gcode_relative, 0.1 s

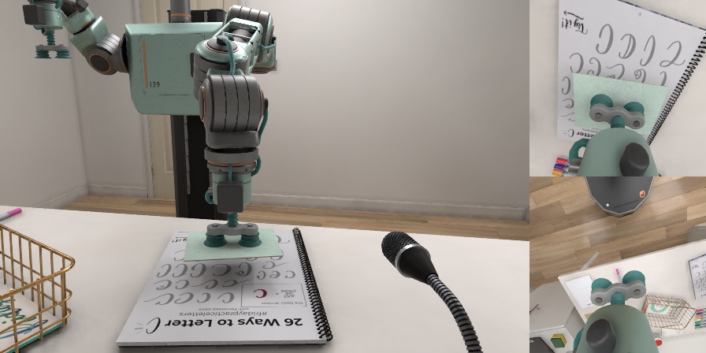R 453 -136 314, 0 0 -100, 0 100 0, 40. L 731 325 49, 0 0 -100, -19 98 0, 0. Camera 1171 437 264, -96 -15 -26, -15 99 1

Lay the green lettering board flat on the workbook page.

T2 G91 G1 X0.0 Y0.0 Z-7.9
